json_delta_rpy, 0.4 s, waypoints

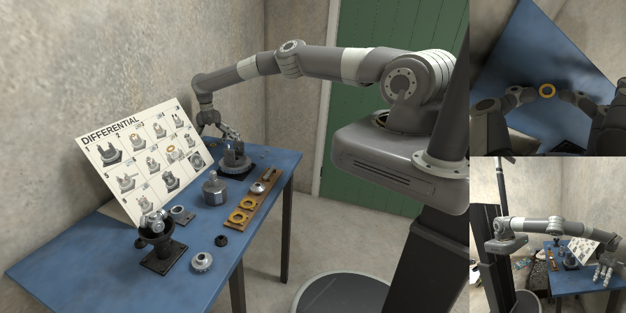R 785 113 8, -3 -5 -100, -50 -87 5, 37, tips 0 -31 158, 30 125 157, 0 29 160, -30 122 159. Base. Camera -151 677 520, 71 -52 -47, -62 -78 -7

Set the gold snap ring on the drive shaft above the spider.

{"arm": {"position": {"x": 0.2, "y": -0.7, "z": -4.9}, "rotation": {"roll": 0.0, "pitch": -0.1, "yaw": 0.0}, "grip": 0.21, "thumb": {"thumb_x": 0.0, "thumb_y": 3.4, "thumb_z": 0.5}, "index": {"index_x": 0.0, "index_y": -0.6, "index_z": -0.3}, "middle": {"middle_x": 0.0, "middle_y": -4.0, "middle_z": 0.0}, "ring": {"ring_x": 0.0, "ring_y": 2.0, "ring_z": -2.0}}, "base": {"forward": 0.2, "left": 0.0, "turn_left": 0.0}}
